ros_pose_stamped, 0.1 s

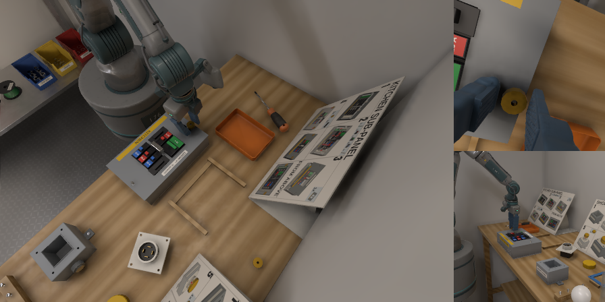R 420 -8 83, -1 10 -99, -9 99 11, 33. Base. Camera 781 -261 713, -30 34 -89, 76 65 -1
pose: {position: {x: 0.4196, y: -0.0076, z: 0.0829}, orientation: {x: 0.043, y: -0.998, z: -0.053, w: 0.004}}
gripper: {position: 0.0331}
base: {forward: 0.0000, left: 0.0000, turn_left: 0.000}

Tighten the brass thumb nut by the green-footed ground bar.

pose: {position: {x: 0.4122, y: -0.0097, z: 0.0828}, orientation: {x: 0.292, y: -0.955, z: -0.050, w: 0.017}}
base: {forward: 0.0001, left: -0.0001, turn_left: 0.000}
